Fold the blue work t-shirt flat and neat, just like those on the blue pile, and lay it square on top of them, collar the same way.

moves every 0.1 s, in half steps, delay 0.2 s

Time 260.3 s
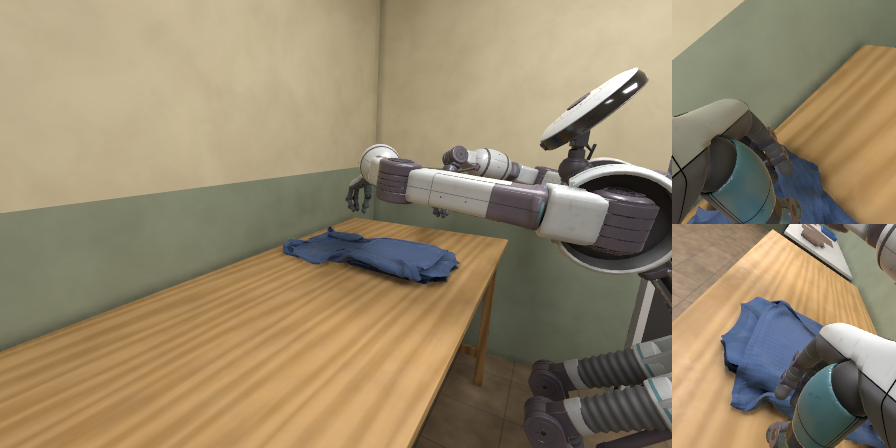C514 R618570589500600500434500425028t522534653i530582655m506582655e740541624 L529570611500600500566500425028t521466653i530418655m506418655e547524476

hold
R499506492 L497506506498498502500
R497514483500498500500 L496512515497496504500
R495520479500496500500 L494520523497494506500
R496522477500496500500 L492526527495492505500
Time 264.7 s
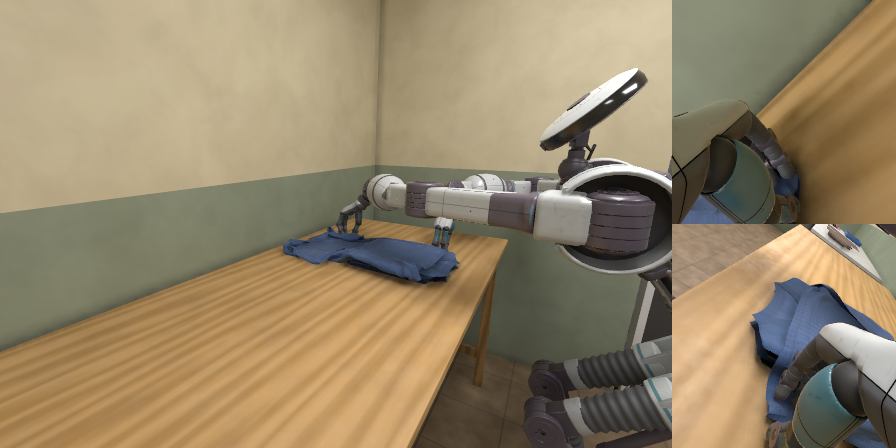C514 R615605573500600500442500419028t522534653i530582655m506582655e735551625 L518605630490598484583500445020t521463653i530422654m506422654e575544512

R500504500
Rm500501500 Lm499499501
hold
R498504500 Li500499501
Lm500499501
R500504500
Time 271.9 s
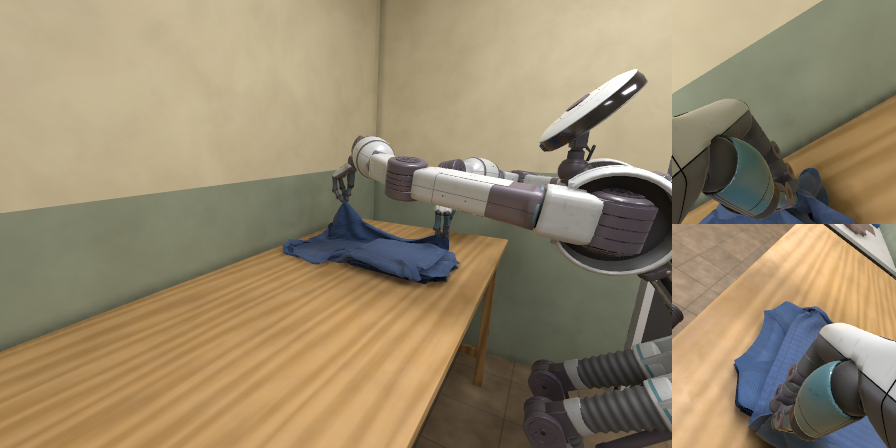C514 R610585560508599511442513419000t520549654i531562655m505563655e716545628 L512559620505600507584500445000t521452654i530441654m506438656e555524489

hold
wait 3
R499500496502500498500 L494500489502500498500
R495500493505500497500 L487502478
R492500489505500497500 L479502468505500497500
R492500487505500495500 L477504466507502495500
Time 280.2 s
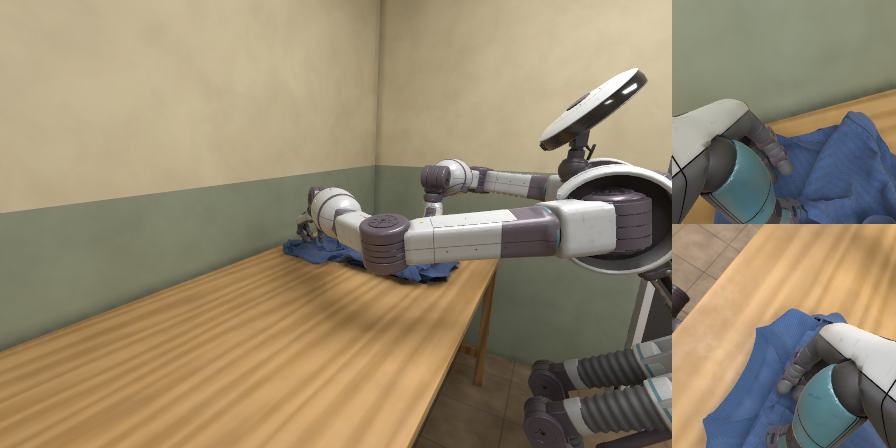C514 R594590533527589538448546428041t521530653i530591656m506593656e663540618 L482593573523591534583500445029t521467653i530418655m506418654e533555433

R495474493486500510500 L505458470485500508500
R493474493484500512500 L509458467485500508500
R491474493482500511500 L514460462484500510500e495458479
R491474493482500513500 L519460458484500510500
R489474494479500515500e533510509 L521460457486500510500
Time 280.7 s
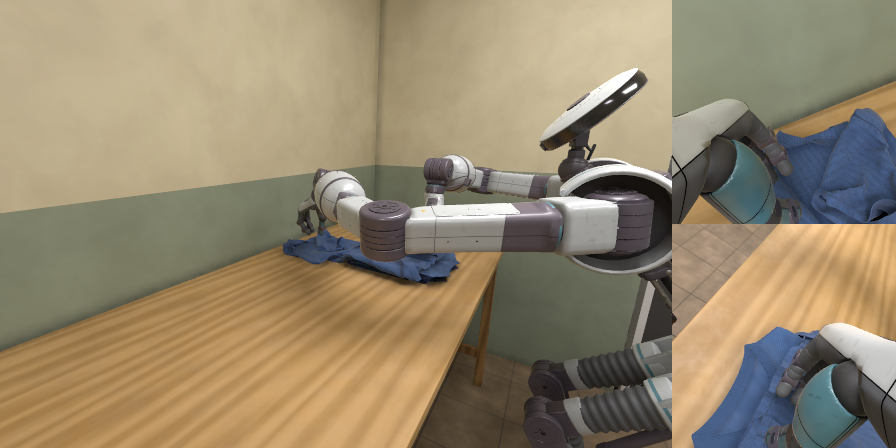C514 R592583531518595526445532423035t521530653i530586655m506586654e668541620 L483582565515596522584500445029t521467653i530418655m506418654e532546429

R486474496479500515500 L525462457487502508500
R486476498479500515500 L527468456487502508500
R484482499477500515500 L529474456487500506500
R484482499477500515500 L529478458489500506500
R484484499480500513500 L528480462489500504500
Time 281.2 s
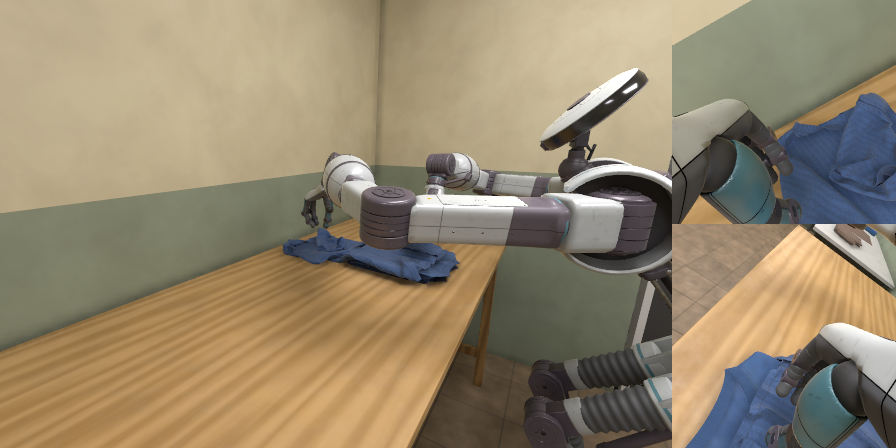C514 R589576528505600508442510419035t521530653i530586655m506586654e677545623 L489572552505599510583501445029t521467653i530418655m506418654e532537421

R486488500484500514500 L526482464491500503500
R488490500486500512500 L525488470493500503500e502484476
R490492500487500508500 L522492473493500503500e501486478
R492494501491500507500e512508502 L515494482e502490490
hold
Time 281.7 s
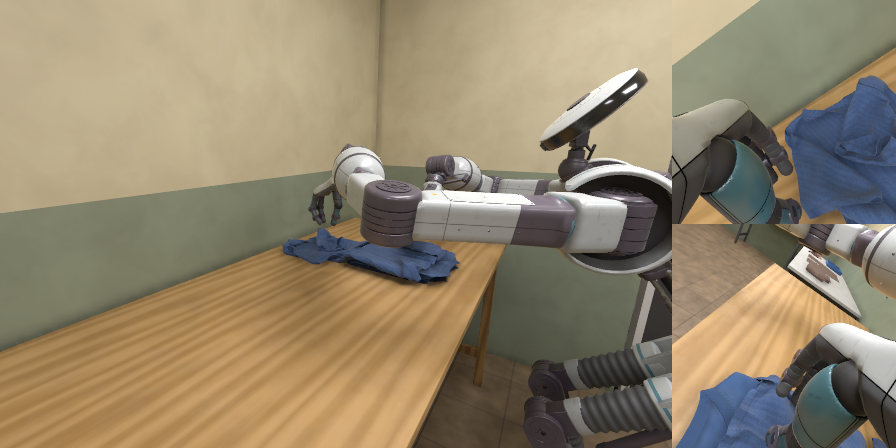C514 R584572527493599491442488419035t521530653i530586655m506586654e684552624 L496567542500600502584501445029t521467653i530418655m506418654e532533413

R500498500
hold
R500500500
R495502493 L498504502
R488504484500500498500 L493514503
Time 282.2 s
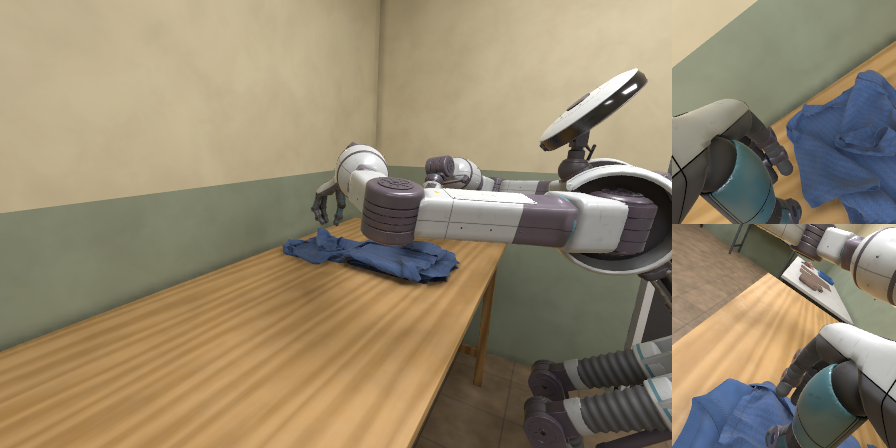C514 R583571527490599487443483420035t521530653i530586655m506586654e685553625 L498566539500600500584500445029t521467653i530418655m506418654e532531411

R481506477503500496500 L487524504
R478508470 L485530506
R475512466505500497500 L485534506
R471516463505500497500 L485538506
R470518459505500497500e444492481 L483542505498502500500
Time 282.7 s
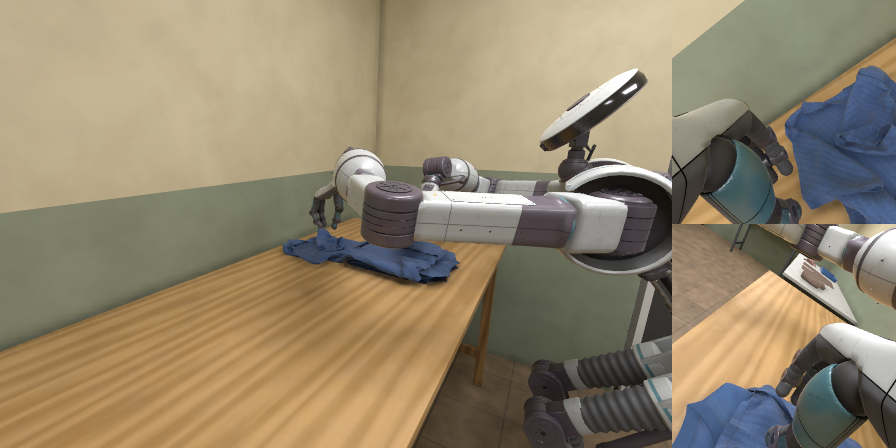C514 R579573523492599488443485419035t521530653i530586655m506586654e678553623 L496571540500600500584500445029t521467653i530418655m506418654e532534412

R470522459507500497500 L483546505
R468526458507500495500 L485548506
R468530457507500495500 L485552504e500518500
R468534458509500495500 L487548504
R472538461509500495500 L492548501
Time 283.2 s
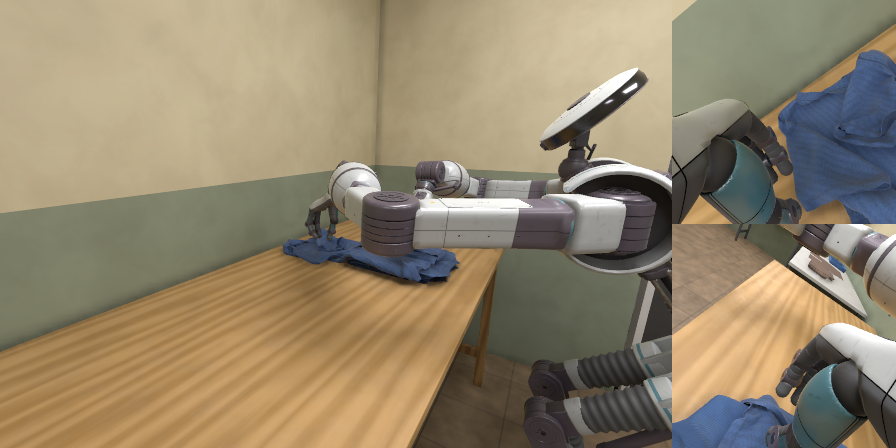C514 R572578512496600493442492419035t521530653i530586655m506586654e662552617 L492583542500600499583499444029t521467653i530418655m506418654e532539414

R481540469507500497500 L494550501
R488542484e483510489 L494546501
R495542493500500500500 L496540501
R498540498 L498536502
R500536498 L498532502e500508498
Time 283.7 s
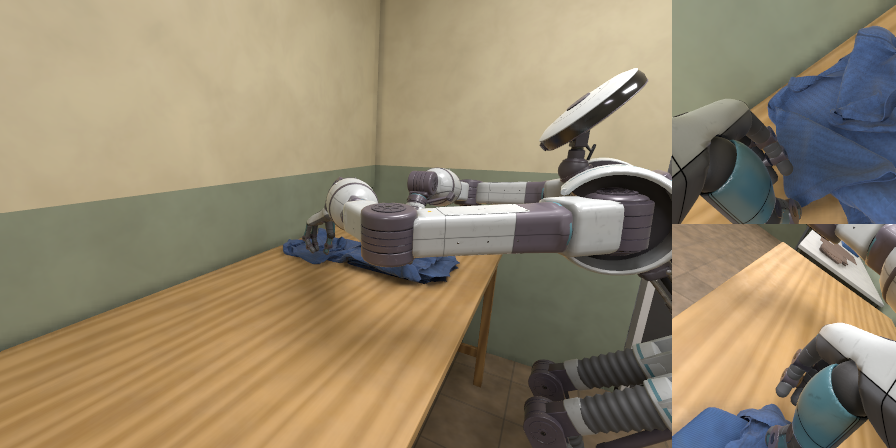C514 R565589503500600500442500418035t521530653i530586655m506586654e650554611 L489596542500600499583499444029t521467653i530418655m506418654e532545415

R500530500 L498528500
R500520500 L498516500
R500516500
L500504500
hold
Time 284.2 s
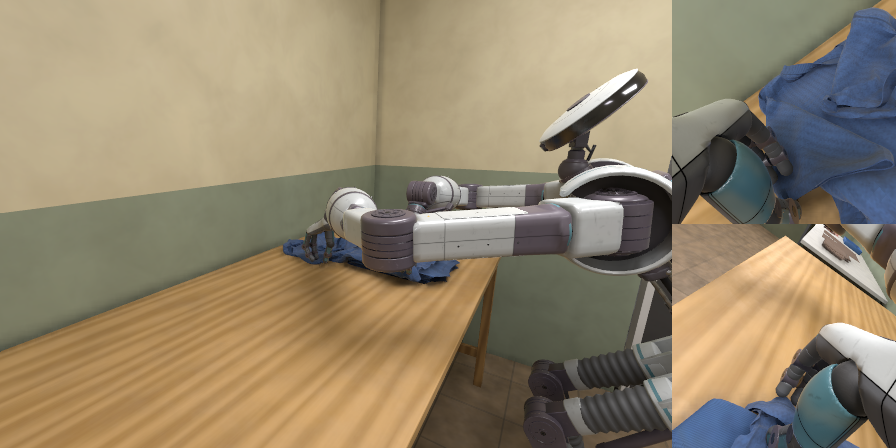C514 R565596503500600500442500418035t521531653i530586655m506586654e650558610 L488604542500600499583499445029t521467653i530418655m506418654e532548415

Rt501500500
hold
hold
L498502502
Rt501499501
L498502502
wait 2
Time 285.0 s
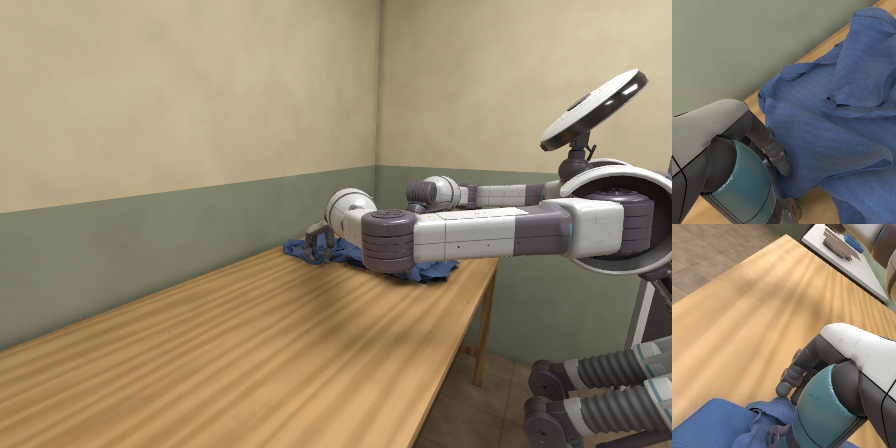C514 R565596503500600501442501418035t521531653i530586655m506586654e650558610 L488604543500600499583500445029t521467653i530418655m506418654e532548415

hold
Rt502499501
hold
R500514500500500498500
R498510500507500493500
R497508495514500490500
R497508493518500489500t501497500
R497506495518500487500e459464475
R497506495518500487500
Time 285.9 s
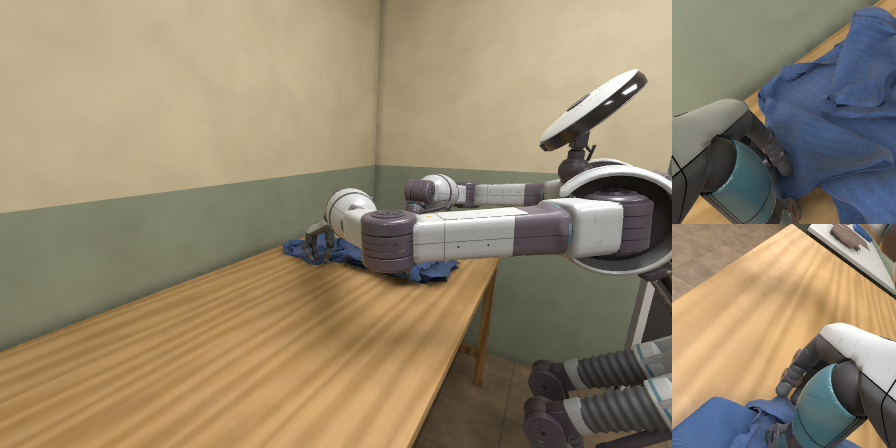C514 R565597503505600507442509419034t522531654i530586655m506586654e645554608 L488604543500600499583499445029t521467653i530418655m506418654e532548415

R497504495516500490500
hold
R498498500502500498500t499501500
hold
R500500500
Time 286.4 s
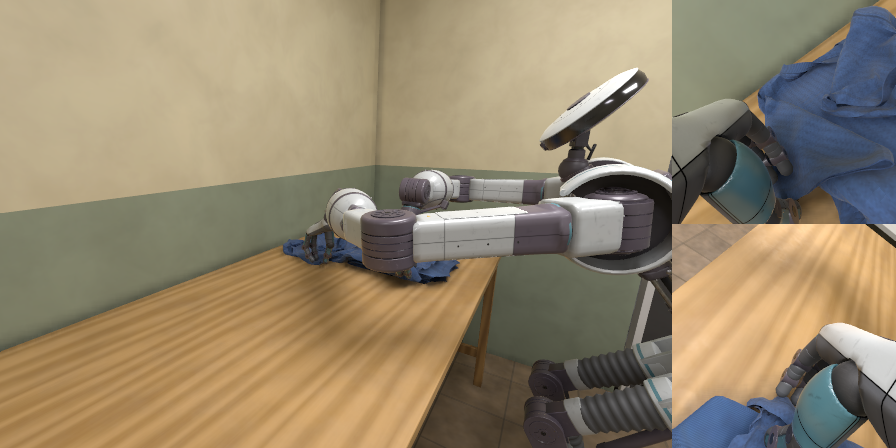C514 R564598502515597521444526421037t522529653i530586655m506586654e637547602 L488604543500600499583499445029t521467653i530418655m506418654e532548415

hold
Rt500503500i500496500m500497500
R500498500t500506500i500494500m500495500
Ri500494500m500495500
R500498500t500505500i500494500m500495500
R502498500t500505500i500494500m500495500
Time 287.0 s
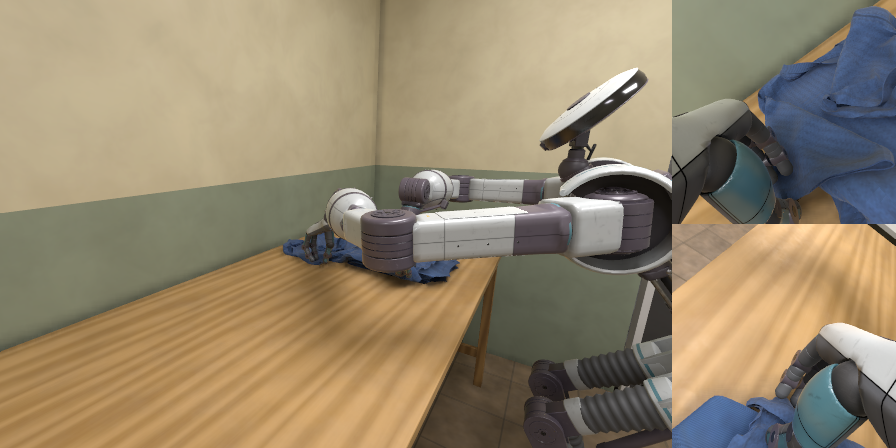C514 R564598502515597521444526421030t522533654i530583655m506583654e636547602 L488604543500600499583499445029t521467653i530418655m506418654e532548415

R502496502t500505500i500493500m500495500
R500496502t500505500i500493500m500495500
Rt500505500i500493500m500495500
R500498500t500505500i500493500m500495500
Rt500506500i500493500m500495500
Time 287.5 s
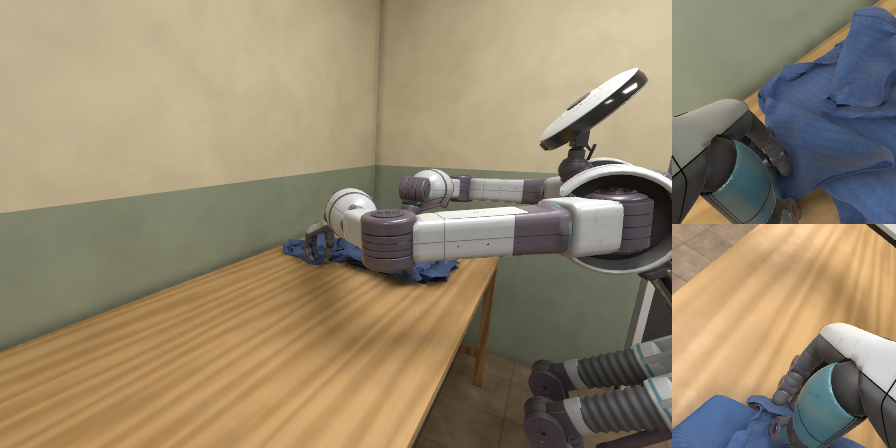C514 R565597502515597521444526421013t522540654i530573655m506575655e637547602 L488604543500600499583499445029t521467653i530418655m506418654e532548415

R500498500t500506500i500492499m500495500
Rt500506500m500494500
Rt500507499m500494499
Rt500503499m500494500
Rt500507498i500494498m500498499
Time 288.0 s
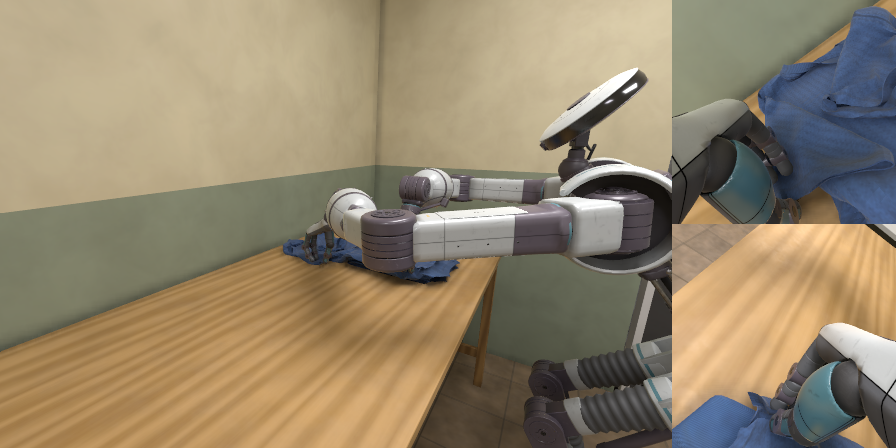C514 R565596502515597521444526421001t522545655i530565656m506568655e636547602 L488604543500600499583499445029t521467653i530418655m506418654e532548415

Rt501515496i500490497m501497498
Rt502522493i499486495m501495497
Rt502525491i498483493m501494496
Rm500494497
hold
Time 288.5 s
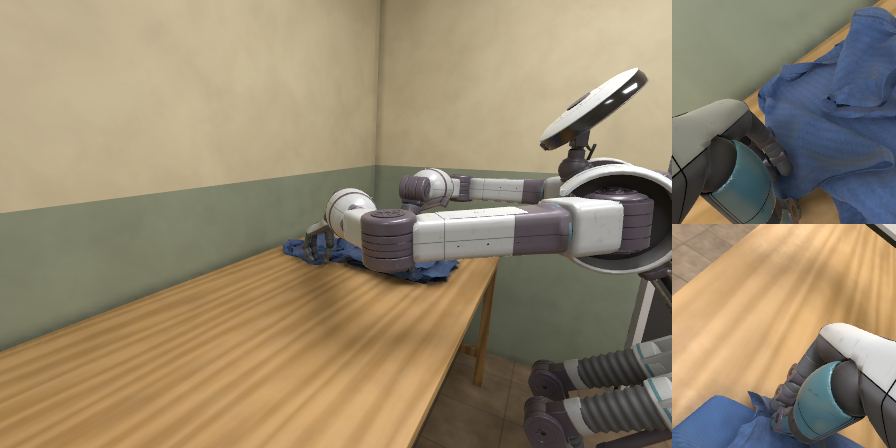C514 R564596502515597521444526421000t521547654i530564655m506564654e636547602 L488604543500600499583499445029t521467653i530418655m506418654e532548415

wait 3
L500502500
L500506500
L500506500
L500506500
L500506500
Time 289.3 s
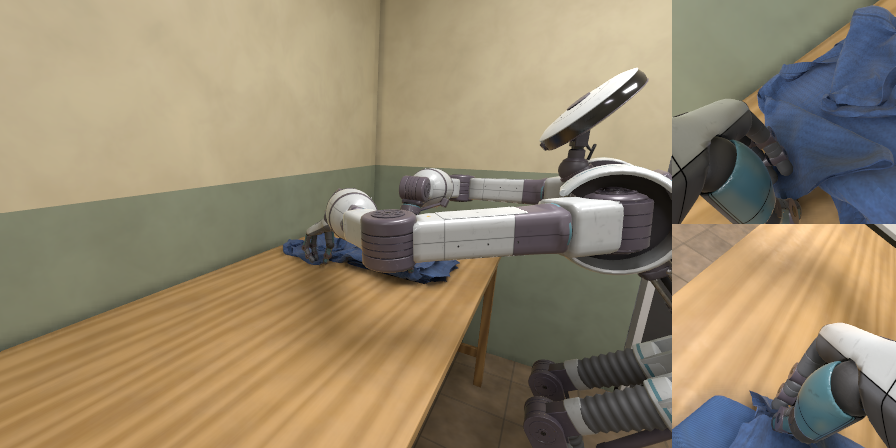C514 R565596502515597521444526421000t520548654i528565656m505564654e636547602 L488605543500600499583499445029t521467653i530418655m506418654e532548415

L500506500
L500506500
R500500502 L500508500
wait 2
L500506500
Lm500499501
hold
L500508500
hold
L500508500500500498500m501499500
Li501499500
hold
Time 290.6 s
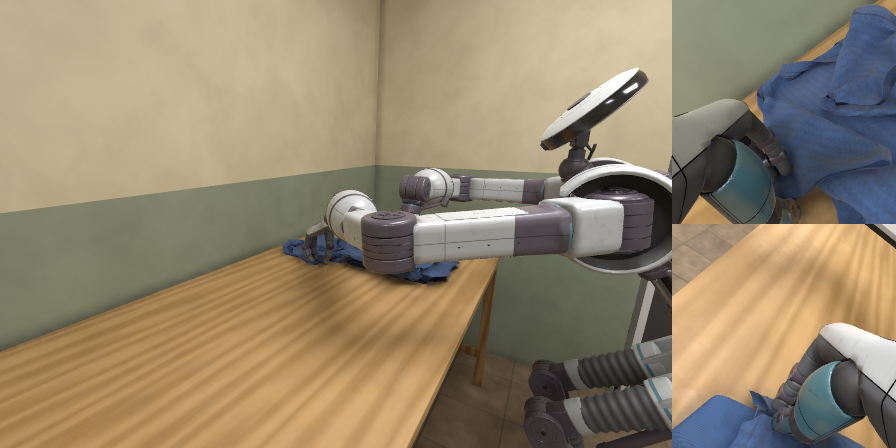C514 R565596502515597521444526421000t520548654i528565656m505564654e637547602 L488605543499600499583500445029t521467653i530418655m506418655e532549415

Lt500497500i500502500m500503500
Lt500495500i500504500m499504500
L498506502t500495500m499504500
L498508502t500496500i500504500m500504500
L498508502t500496500i500504500m500504500
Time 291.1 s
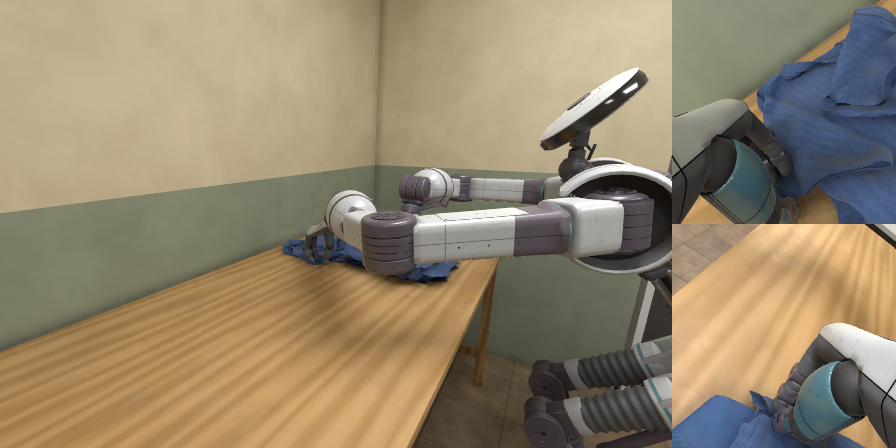C514 R565596502515597521444526421000t520548654i528565656m505564654e637547602 L488605543500600500583500445024t521465653i530419654m506420654e532549415

Lt500496500i500504500m500504500
L498508500t500496500i500504500m500504500
L498508502t500496500i500504500m500504500
L498508502t500496500i500504500m500504500
L498508500t500496500i500504500m500504500
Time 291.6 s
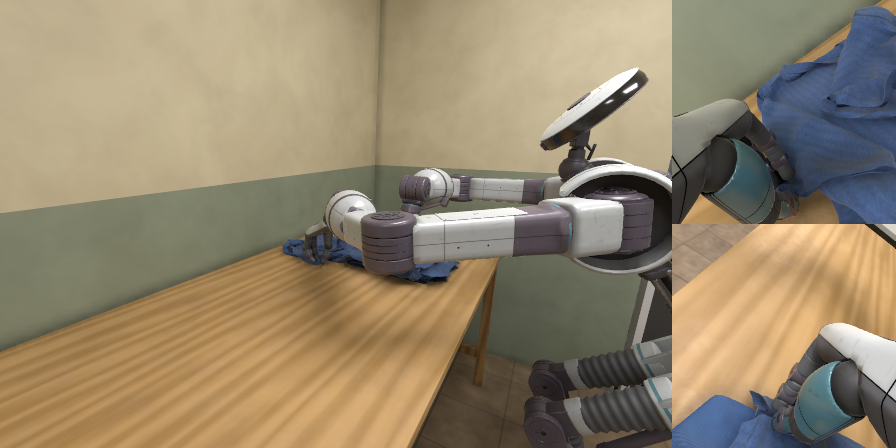C514 R565596502515597521444526421000t520548654i528565656m505564654e637547602 L487605543500600500583500445012t522458653i530425654m506426654e532549415

L498508500t500495500i500505500m500504500
L498508502t500495500i500505500m500504500
Lt500495500i500505500m500504500
Lt499494500i500506500m500505500
Lt499496499i500501499m500505500
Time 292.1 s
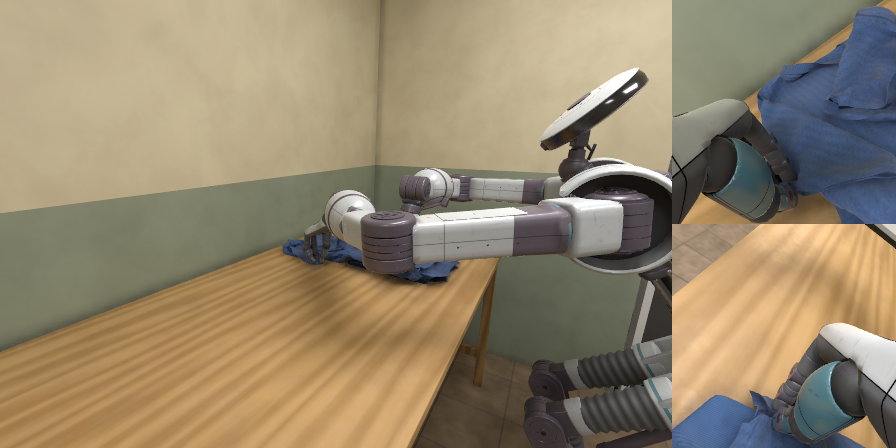C514 R565596502515597521444526421000t520548654i528565656m505564654e637547602 L486605544500600500583500445001t522453654i530431655m506432654e532549416

Lt500497499m500506500
Lt500489497i500508498m500502499
Lt501482494i499513496m501503497
Lt502476491i499517494m501504496
Lt502476491
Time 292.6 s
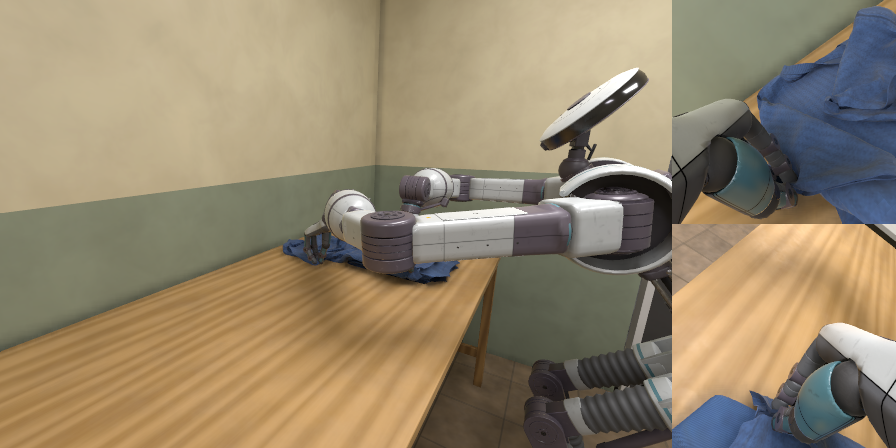C514 R565596502515597521444526421000t520548654i528565656m505564654e637547602 L486605544500600500583500445000t522452654i530432655m506438655e532549416

hold
R500500500 L500504500
R499496496 L500496500
R495492491 L498482500
R494490489500502500500 L498468500
R494488487 L498458500
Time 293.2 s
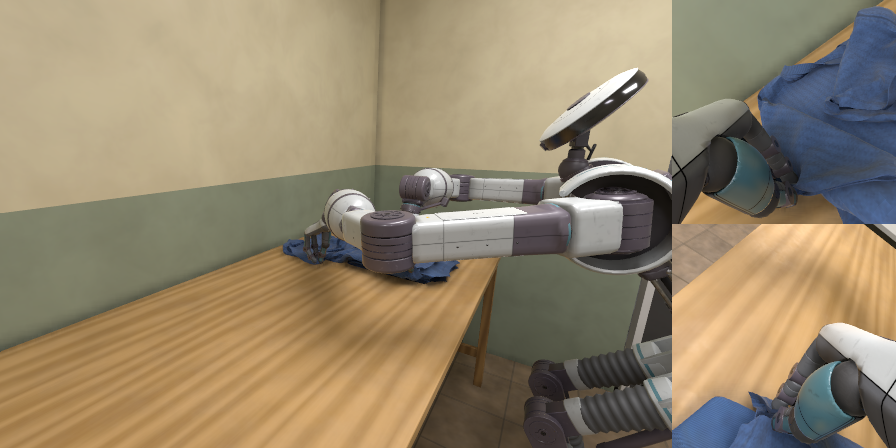C514 R564595502515597521444526421000t520548654i528565656m506564654e636546602 L486605544500600500583499445000t522451654i530433656m506437653e532549416

R495486483 L498452502
R495486481 L495452503
R493488483 L495452505e499474508
R491490482 L497452506e498470510
R493492483 L499454508
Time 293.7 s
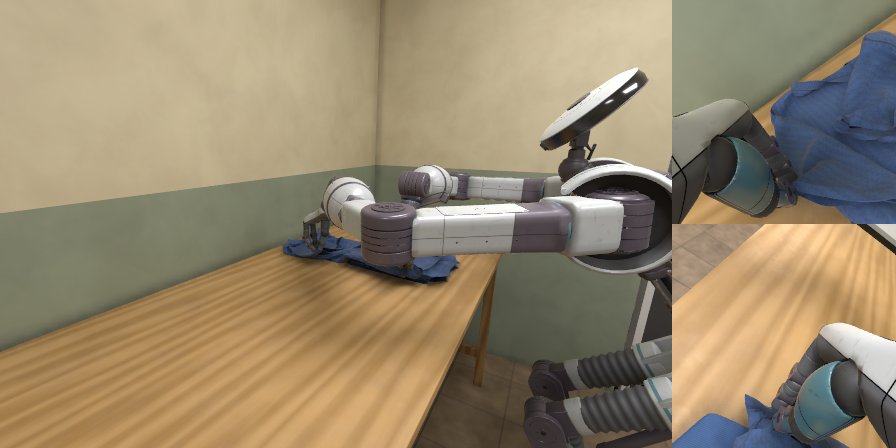C514 R563592498515597521443526422000t520548654i528565656m506564654e633545599 L485593544500600500583499444000t522451654i530433656m506437653e532545417

R494494485 L499462508
R494494487 L499470508
R495496491 L499480506
R497498495 L500490502
L500496500
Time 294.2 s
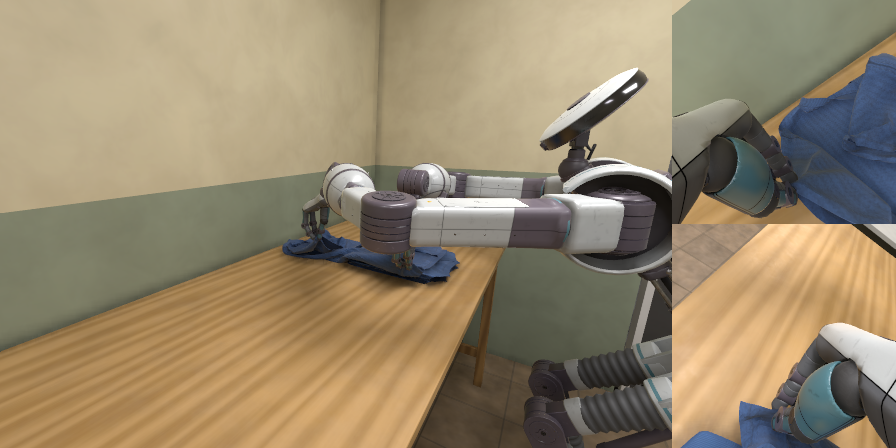C514 R561590494515597521444526422000t520548654i528565656m506564654e629543596 L485582546500600500583499444000t522451654i530433656m506437653e532539419

hold
hold
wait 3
R499500494 L498492502500498500500
R496498489 L497484506
R492498485e487490490 L497476508
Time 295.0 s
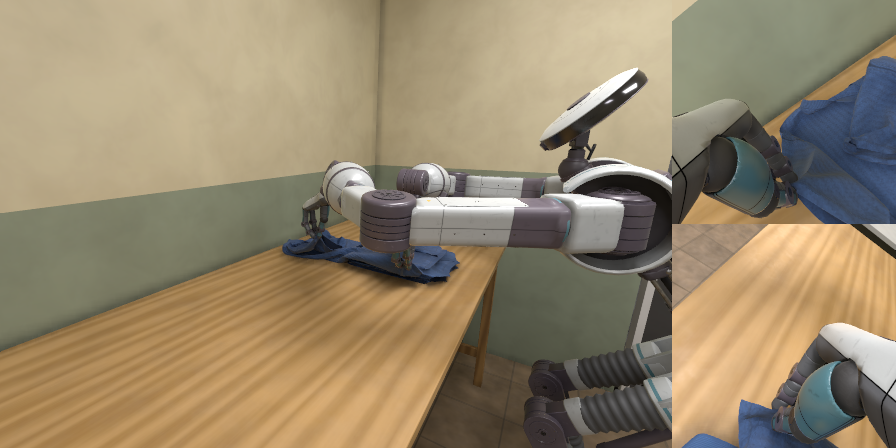C514 R560590493515597521443526422000t520548654i528565656m506564654e629543596 L485581546501600500583499445000t522451654i530433656m506437653e532539420

R491496480 L495472505500500502500e501482508
R489496478 L493468505
R489496478 L495464507
R491500478500498500500 L495468507
R491498480 L493468507
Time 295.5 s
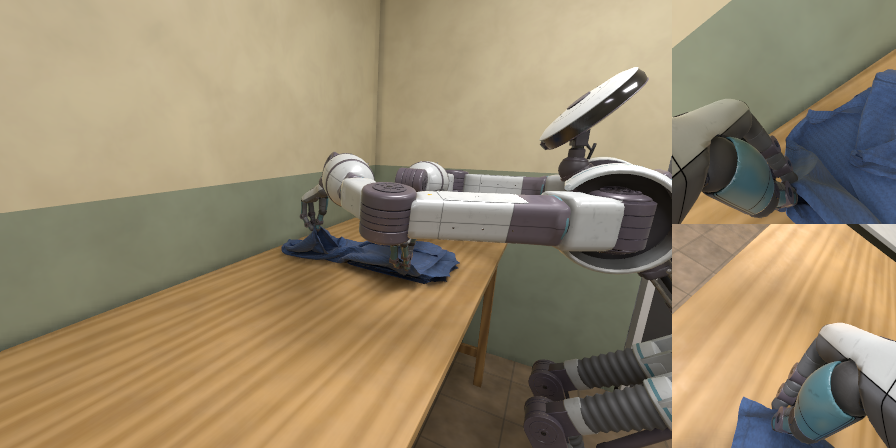C514 R558589488515597521444526422000t520548654i528565656m506564654e625541592 L484574548500600500584500445000t522451654i530433656m506437653e532535422

R493498483 L495474507
R494498487 L497480506
hold
R498500498
hold
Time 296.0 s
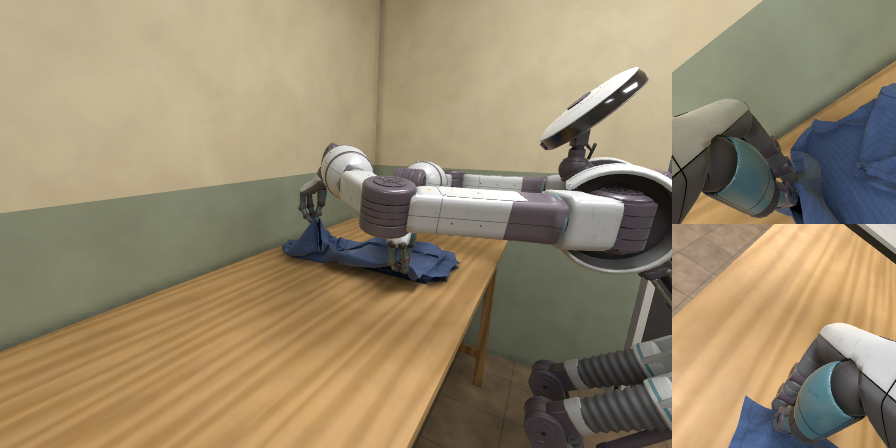C514 R556589484515597521444526421000t520548654i528565656m506564654e621541588 L482567550500600500584500445000t522451654i530433656m506437653e532532425

hold
hold
hold
L502498500
L502498498
